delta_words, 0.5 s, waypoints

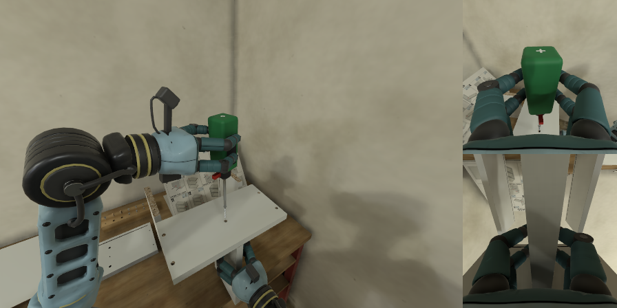R -12 451 305, -54 0 84, -84 0 -54, 10, tips 18 -12 130, 19 14 130, -19 14 131, -19 -12 130. L -14 141 307, 73 18 66, 67 0 -74, 34, tips 19 25 130, 19 -26 130, -19 -25 130, -19 25 131. Base. Head -14 28. Camera 637, 0 47 88, 100 0 0

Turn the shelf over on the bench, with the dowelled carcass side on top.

R up 1 close 10t500536476i500451447m500450447r500548443 L right 1 down 20 tipaway 0 close 15t500461480i500554447m500555449r500444457 B500500500
